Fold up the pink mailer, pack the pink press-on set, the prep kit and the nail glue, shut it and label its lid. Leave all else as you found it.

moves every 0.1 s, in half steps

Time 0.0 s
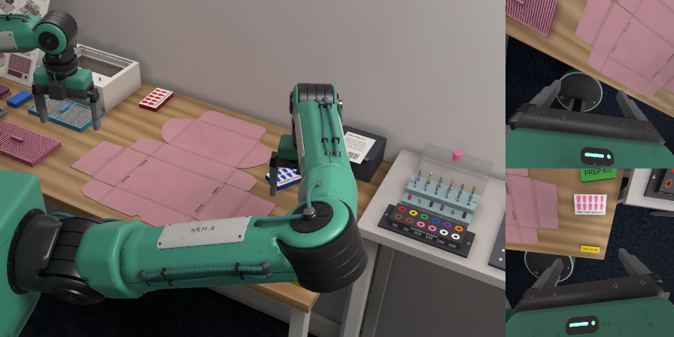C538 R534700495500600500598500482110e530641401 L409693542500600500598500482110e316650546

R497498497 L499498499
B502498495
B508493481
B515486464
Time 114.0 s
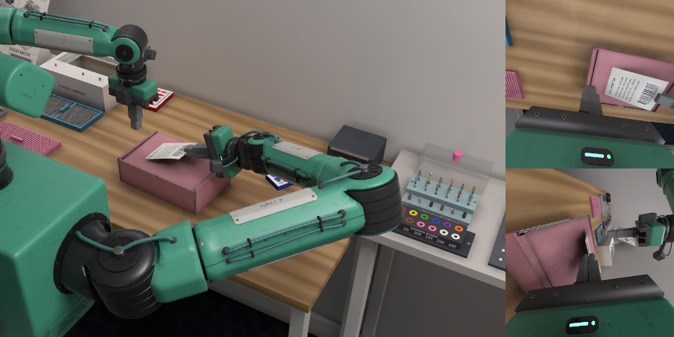C538 R471717554419534548471406517000e555663450 L440713570500600500586500449000e346651574

R510538493 L557520466
R508532494 L564532462
R504518495 L548544471e557518502
L527552482e535520502
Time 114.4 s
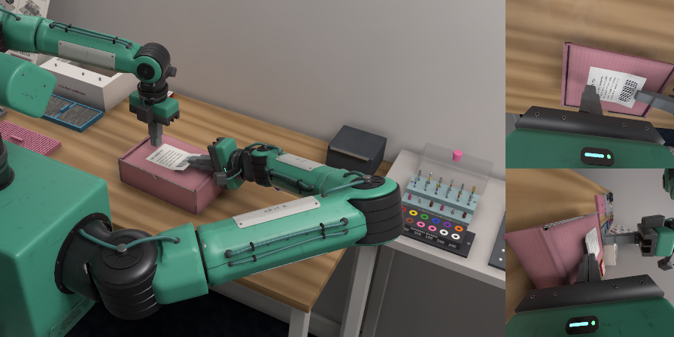C538 R473723553419534548471406517000e556668450 L451720564500600500586500449000e359654575

L509544491
L500528496
L497512499
L497508499
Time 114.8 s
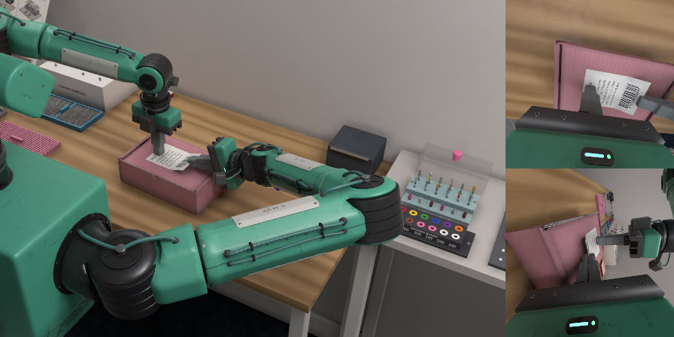C538 R473723553419535548470406517000e556668450 L453726563500600500586500449000e361656575

L497494499
L503480496
L523478484
L540492473
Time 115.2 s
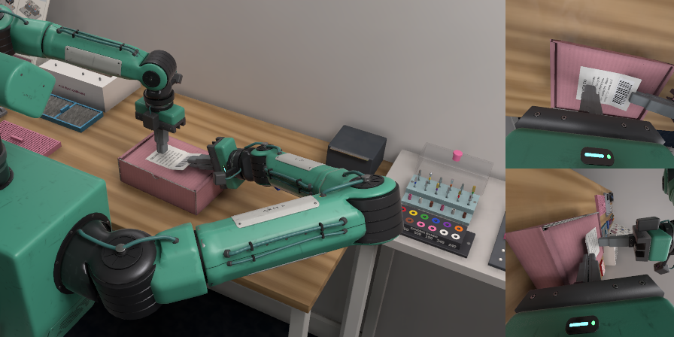C538 R473723553419534548470406517000e556668450 L456723561500600500586500449000e363656575

L532512479
L511526492
R497498499 L497520499e507508501
hold
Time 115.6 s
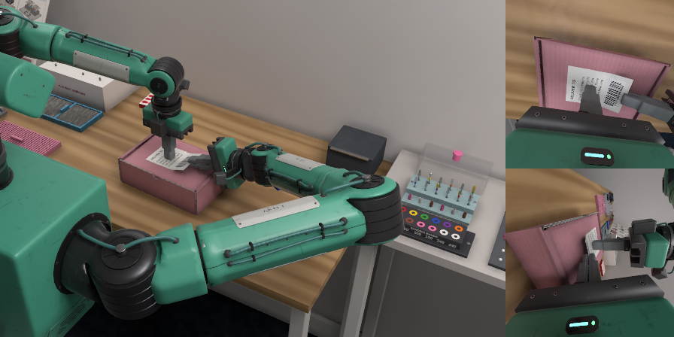C538 R473723553419534548470406517000e556668450 L460726559501600500586499449000e368657574

L496512500
hold
hold
R497498499500500500514
hold
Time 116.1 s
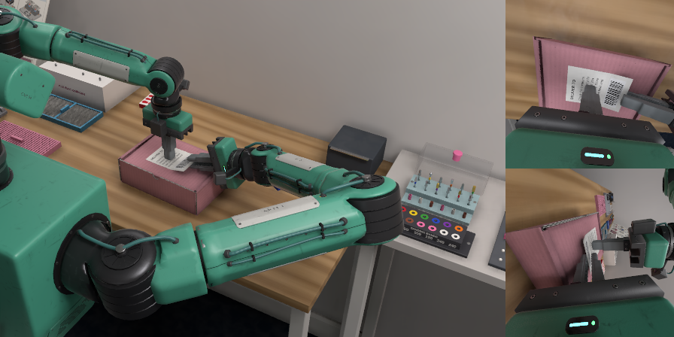C538 R473723553419534548470406517013e556668450 L460726559501600500586499449000e368656574

hold
hold
R504502495
R514500488498500501500
R532494479 L496500500
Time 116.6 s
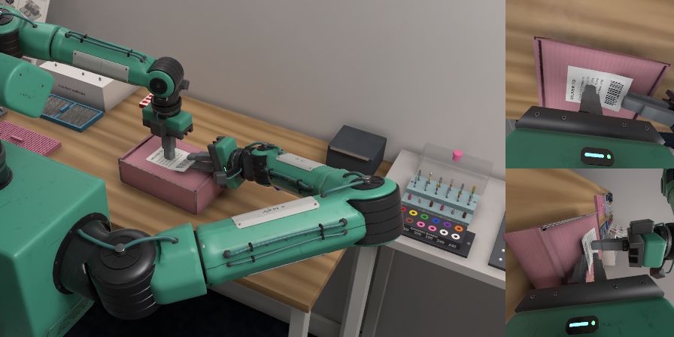C538 R474723552419534548471406517013e556668449 L460726559501600500586499449000e368656574

R548484471 L496482500
R557470466 L510474493
R561460461 L531480477
R565454460 L536502474
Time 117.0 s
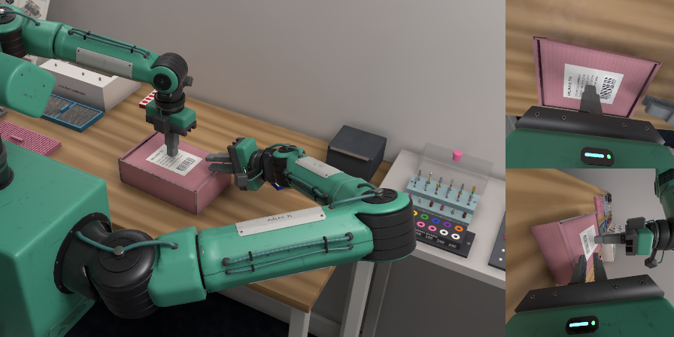C538 R486717545419534548471406518014e559665436 L463722557500600500586500449000e372655573

R565454460e503476437 L520524487
R561454461e503492440 L503528496e512512501
R560454464e504508439 L497514499
R555460467 L497498499
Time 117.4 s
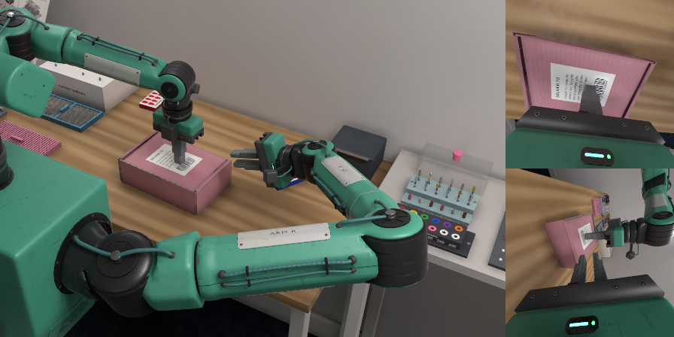C538 R500707536419534548471406518014e560663421 L466726555501600500586500449000e375656573

R543470473 L497480499
R526480484 L512472492
L534482478
L536504474
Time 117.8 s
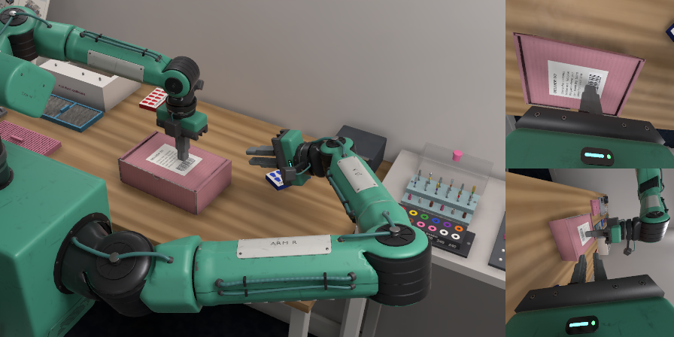C538 R507703532419534548471406518014e560663415 L470722553500600500586500449000e379655571

L519526485
L503528496
L497514499
L496496500e504498498
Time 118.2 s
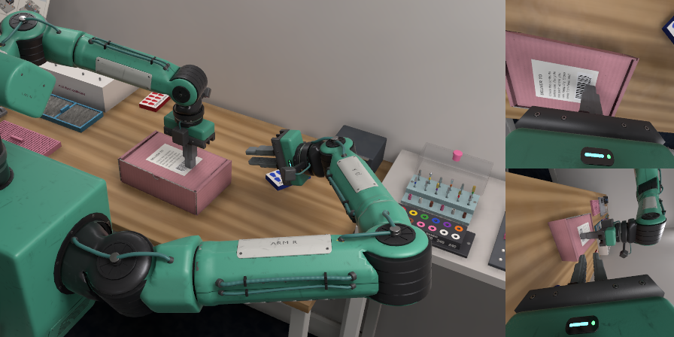C538 R507703532419534548471406518014e560663416 L473726551501600500586500449000e382657571

L496478500e500484496
L496468500
R496496497
hold
